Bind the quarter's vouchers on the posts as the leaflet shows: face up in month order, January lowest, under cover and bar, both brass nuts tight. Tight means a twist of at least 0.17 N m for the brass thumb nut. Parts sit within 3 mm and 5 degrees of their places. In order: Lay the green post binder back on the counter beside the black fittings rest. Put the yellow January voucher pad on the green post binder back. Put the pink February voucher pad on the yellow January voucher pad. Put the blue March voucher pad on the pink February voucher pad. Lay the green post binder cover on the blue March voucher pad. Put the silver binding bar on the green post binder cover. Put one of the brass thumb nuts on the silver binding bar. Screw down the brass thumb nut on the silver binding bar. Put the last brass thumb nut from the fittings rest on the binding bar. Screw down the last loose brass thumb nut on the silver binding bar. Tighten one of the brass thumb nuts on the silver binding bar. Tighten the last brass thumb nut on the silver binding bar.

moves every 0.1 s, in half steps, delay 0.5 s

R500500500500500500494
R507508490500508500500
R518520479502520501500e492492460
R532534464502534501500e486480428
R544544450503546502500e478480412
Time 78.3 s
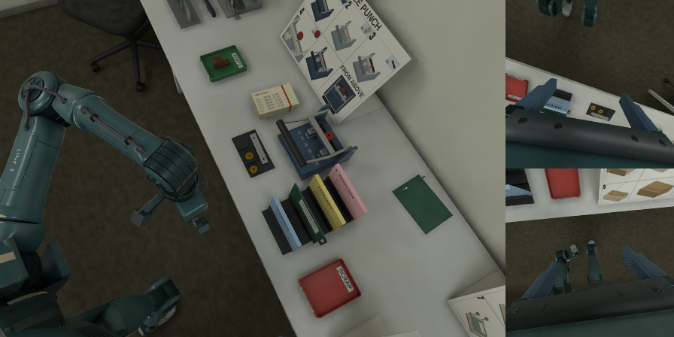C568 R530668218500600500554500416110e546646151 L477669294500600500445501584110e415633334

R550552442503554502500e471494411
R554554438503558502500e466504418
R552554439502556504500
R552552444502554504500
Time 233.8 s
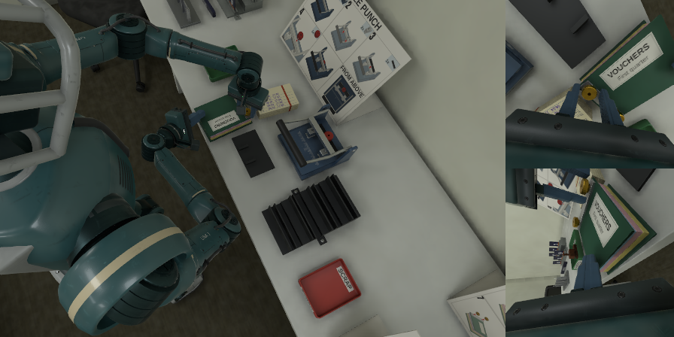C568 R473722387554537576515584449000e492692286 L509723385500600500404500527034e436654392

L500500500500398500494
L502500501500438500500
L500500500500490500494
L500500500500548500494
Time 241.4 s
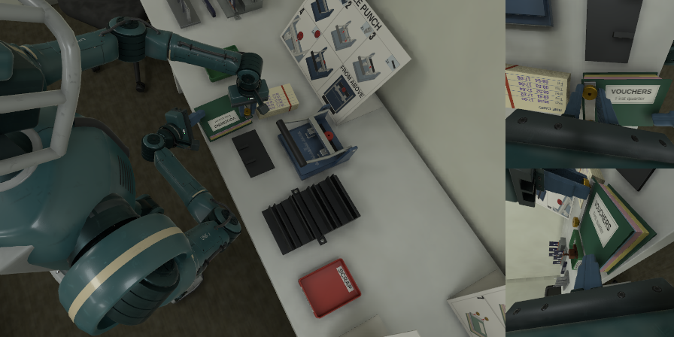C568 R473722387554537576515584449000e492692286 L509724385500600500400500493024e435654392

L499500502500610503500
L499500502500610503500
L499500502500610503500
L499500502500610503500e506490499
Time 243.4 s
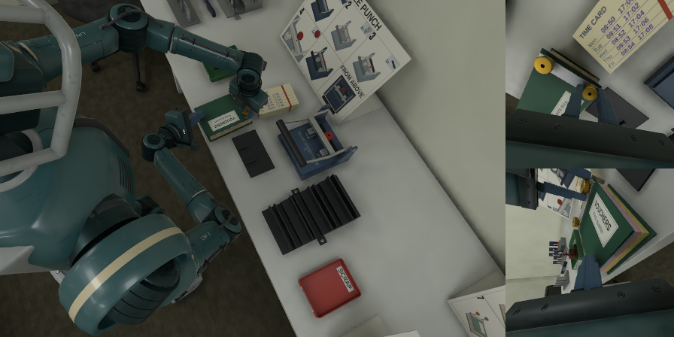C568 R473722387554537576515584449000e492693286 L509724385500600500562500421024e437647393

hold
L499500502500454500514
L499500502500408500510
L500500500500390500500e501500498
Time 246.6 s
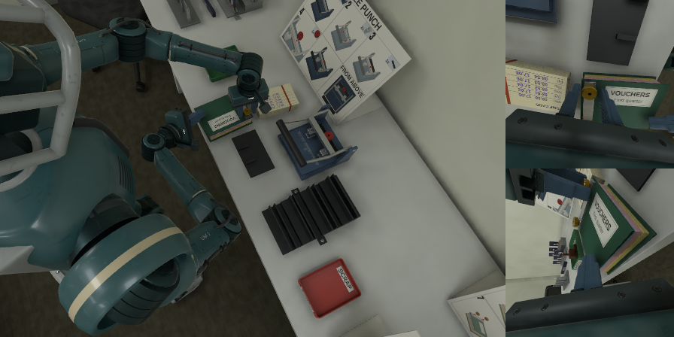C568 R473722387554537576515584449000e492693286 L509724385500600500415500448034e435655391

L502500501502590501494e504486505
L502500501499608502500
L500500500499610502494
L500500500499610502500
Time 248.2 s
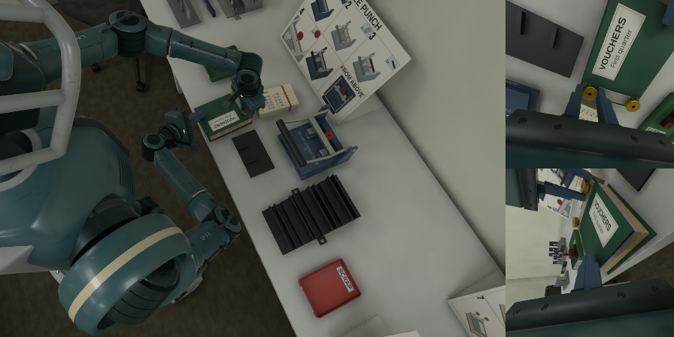C568 R473722387554537576515584449000e492692286 L510724385501600500461501592024e436651393

L499500502499610502500e502492501
L499500502500610503500
L499500502502610501500
L499500502500612500500
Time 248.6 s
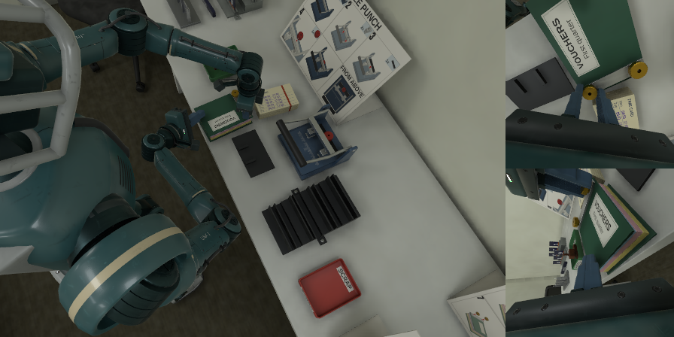C568 R473722387554537576515584449000e492693286 L510724385500600500541500591024e436650393

L499500502499612502500e502490501
L499500502499610502500
L499500502502610501500
L499500502502610501500
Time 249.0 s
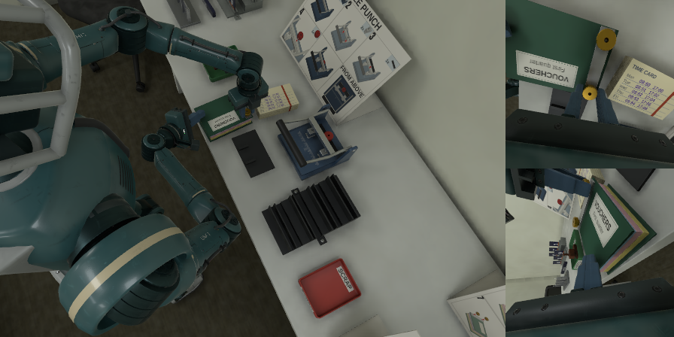C568 R473722387554537576515584449000e492693286 L509724385500600500595500533024e437649393

L499500502500610503500e503490500
L499500502500610503500
L499500502500604503500
L499500502500566500500
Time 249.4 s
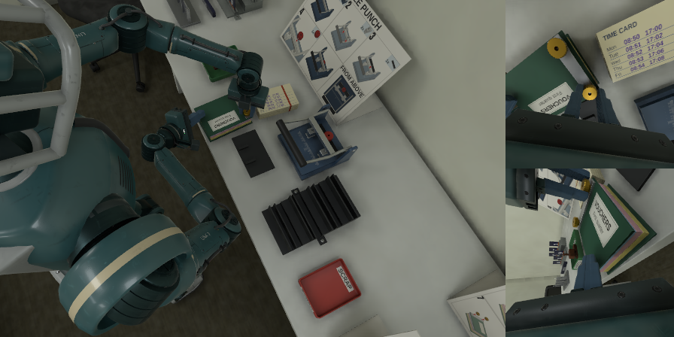C568 R473722387554537576515584449000e492693286 L509724385500600499588500453024e437648393

L499500502500524500500
hold
hold
L502500501500458500514
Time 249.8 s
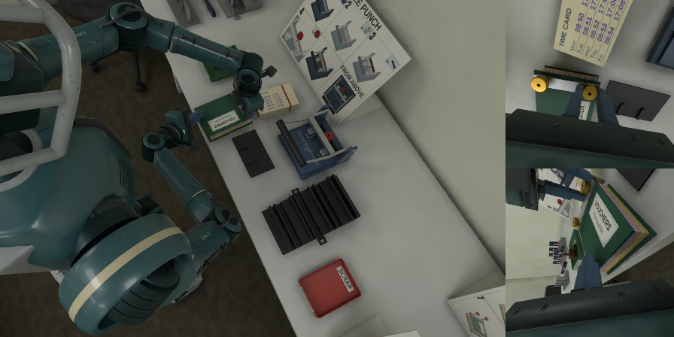C568 R473722387554537576515584449000e492693286 L509724385500600500526500404024e438647393

L502500501500414500510e504498498
L502500501500396500500
L500500500501396498500
L500502500500394500500
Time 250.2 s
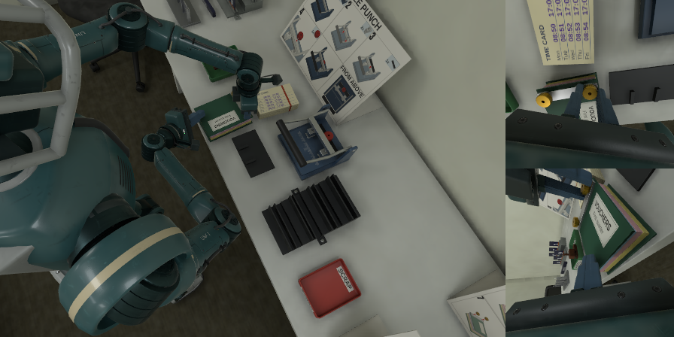C568 R473722387554537576515584449000e492693286 L509724385500600500507500400024e437647393

L500500500500394500500e500500500
L501502498500396500500
L500500500501396498500
L500500500500394500500
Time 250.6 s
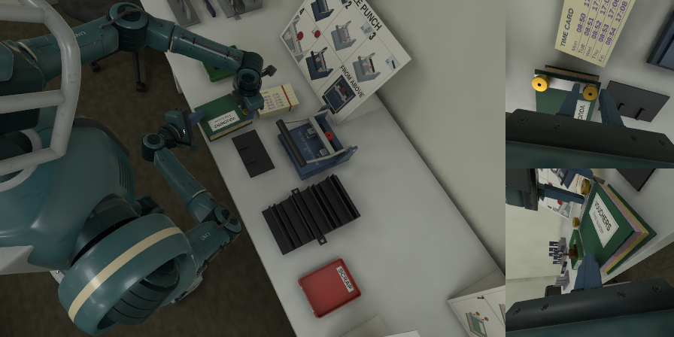C568 R473722387554537576515584449000e492693286 L509724385500600500563500422034e437647393

L500502500500394500500e501502498
L502502501500394500500
L502500501501396498500
L500500500501396498500
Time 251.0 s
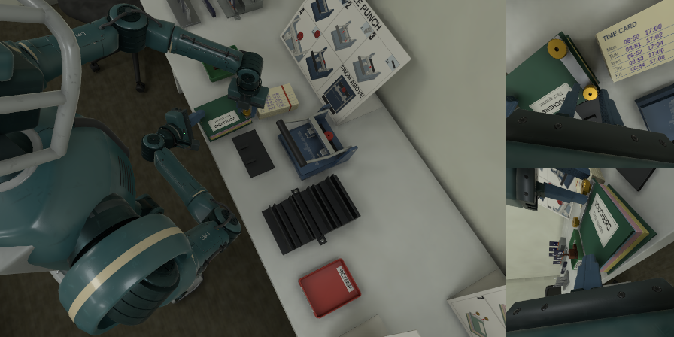C568 R473722387554536576515584449000e492693286 L509724385500600500599500489034e437648393

L500500500500394500500
L500502500498394499500e500502500
L500502500498394499500
L502500501501394498500
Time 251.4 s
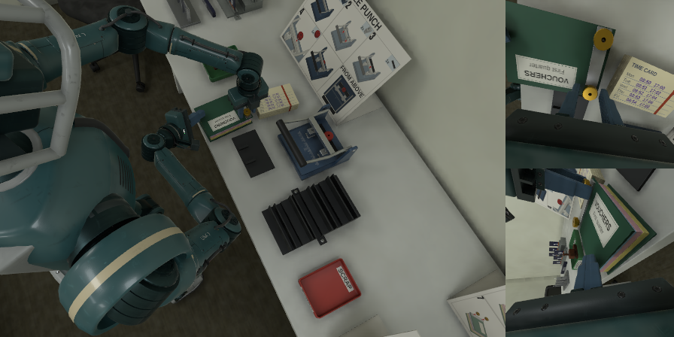C568 R473722387554537576515584449000e492693286 L509724385500600500577500563034e437649393

L500502500500396500500
L500500500500396500500e498504499
L502500501501394498500
L502500501501394498500
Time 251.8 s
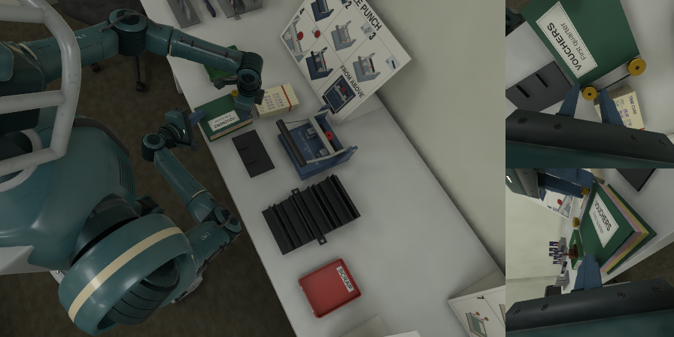C568 R473722387554537576515584449000e492693286 L509724385500600500510500600034e436650393

L500502500498396499500
L500502500498396499500e498504499
L500500500501394498500
L502500501501394498500
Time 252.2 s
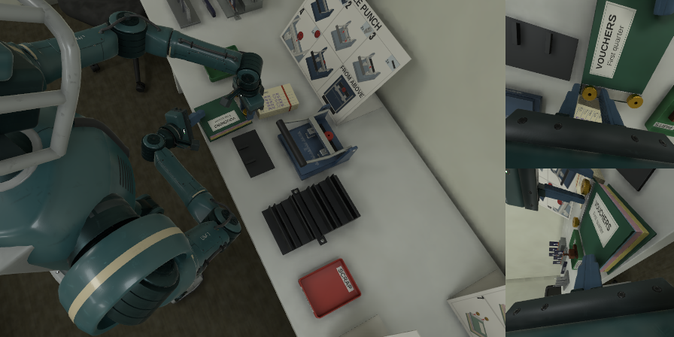C568 R473722387554537576515584449000e492693286 L509724385500600500436500577034e436652392

L500502500500396500500
L500502500500396500500e500506497
L502500501501402498494
L500500503501442498500
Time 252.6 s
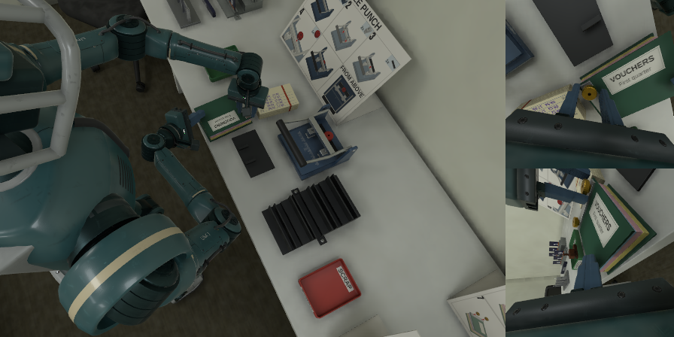C568 R473722387554537576515584449000e492692286 L509724385500600500400500509034e435653392

L500500500500492500500
L500500500499548502494
L500502500499590502500
L500502500500608500494e501488506
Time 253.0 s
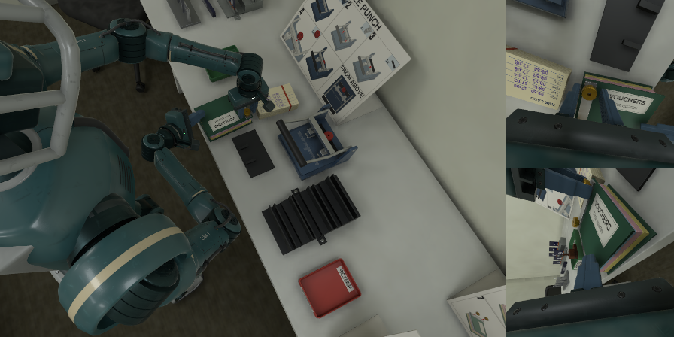C568 R473722387554536576515584449000e492693286 L509724385500600501422500437034e435655391

L500502500500610500500
L500500500499610502494
L499500502499612502500
L499500502500612503500e505486504
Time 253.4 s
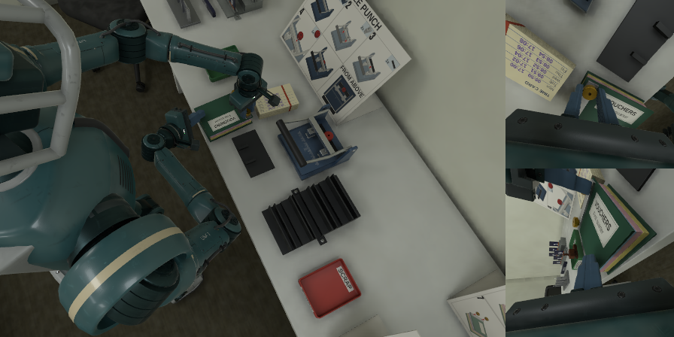C568 R473722387554537576515584449000e492693286 L509724385500600500418500443025e435655391

L499500502500612503500
L499500502500612503500
L499500502499612502500
L499500502500614500500
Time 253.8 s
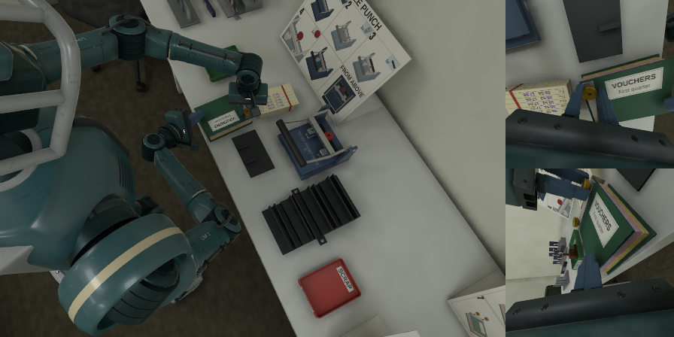C568 R473722387554537576515584449000e492692286 L509724385501600500402501521024e435653392

L499500502502614501500e503488502
L500500503502612501500
L502500501500612503500
L502502501499612502500
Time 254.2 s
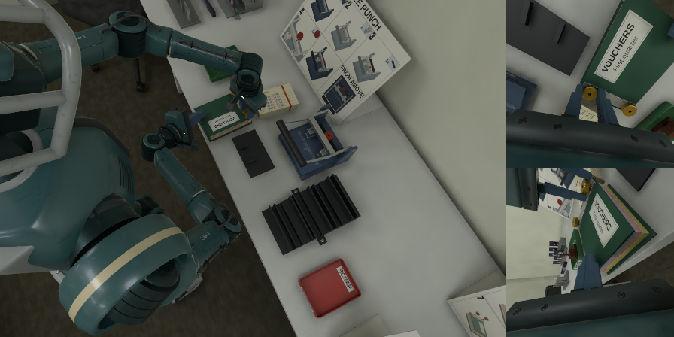C568 R473722387554537576515584449000e492693286 L509724385500600500449500586024e436651393

L500502500500612500500e503490502
L499502502500612500500
L500500500500612500500
L500500500500612500500
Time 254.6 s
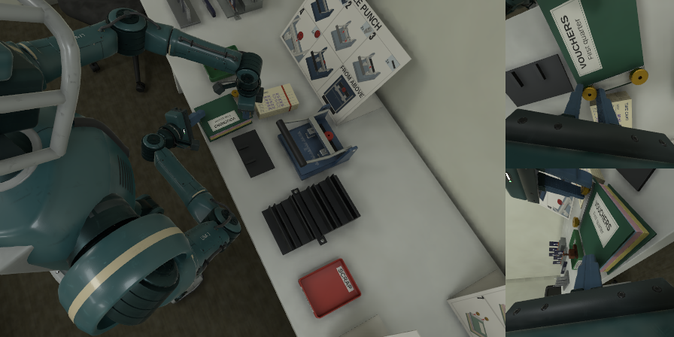C568 R473722387554537576515584449000e492692286 L509724385500600500530500596024e436650393

L500500500500612503500
L500500500500614503500e507492498
L498500499500612500500
L499500502500610500500
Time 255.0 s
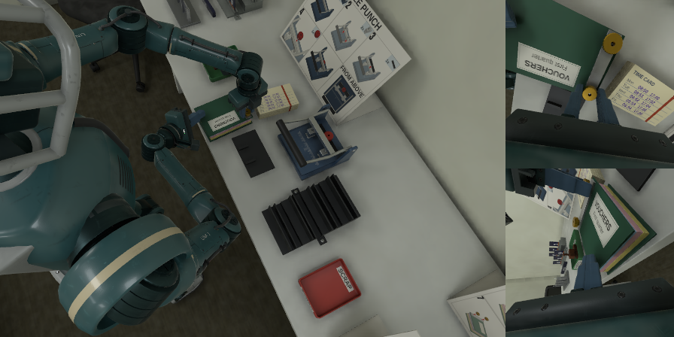C568 R473722387554536576515584449000e492693286 L509724385500600499590500543025e437649393

L499502502499604502500
L499502502500566503500e504492498
L499502502500526503500
hold
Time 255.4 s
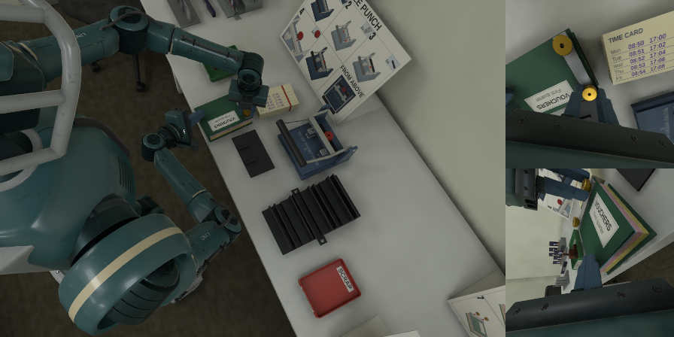C568 R473722387554536576515584449000e492693286 L509724385500600500592500462025e437647393

L499502502500500500500
hold
hold
L499502502500536500500
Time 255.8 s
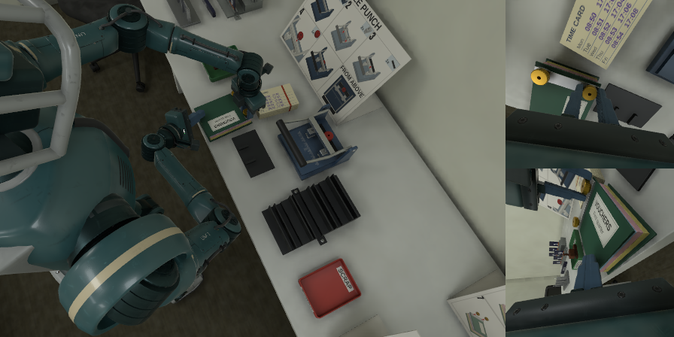C568 R473722387554537576515584449000e492692286 L509724385500600500555500417024e438647393

L500502503500568500500
L500500503500558500500
L500500503502532501500
hold
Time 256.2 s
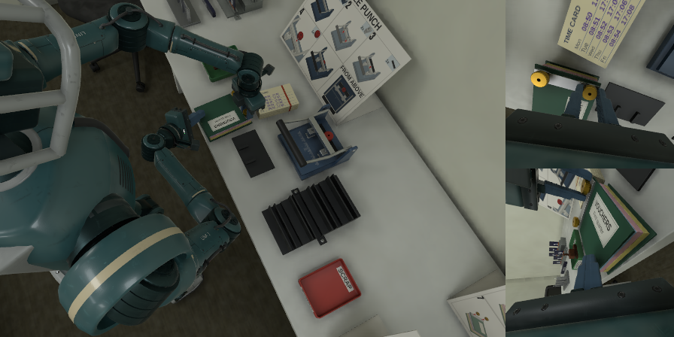C568 R473722387554537576515584449000e492692286 L509724385500600500554500416024e438647393

hold
L500500503500502500500
hold
hold
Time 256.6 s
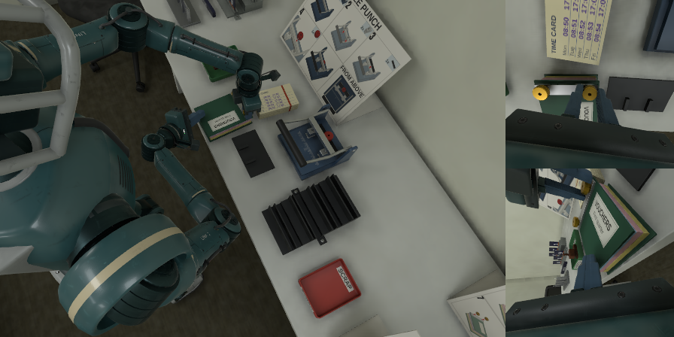C568 R473722387554537576515584449000e492692286 L509724385500600500522500402024e438647393

L500500503500502500490
L500500503500504500500
L500500503500510500500
L500500503500514500500
L500500503500516500500
L500500503500514500500
